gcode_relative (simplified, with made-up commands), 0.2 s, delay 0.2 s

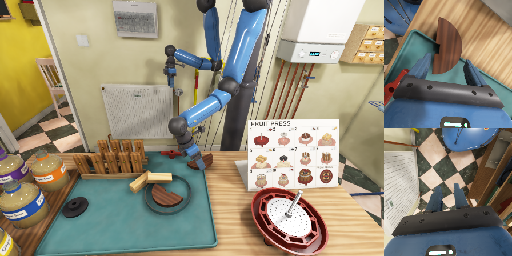R 284 -267 200, 0 0 -100, 0 100 0, 30. L 372 363 53, -42 4 -91, -2 100 5, 80. Base. Camera 674 908 617, -37 -76 -53, -91 41 5

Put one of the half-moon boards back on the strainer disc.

T2 G91 G1 X-0.4 Y-0.3 Z-3.2
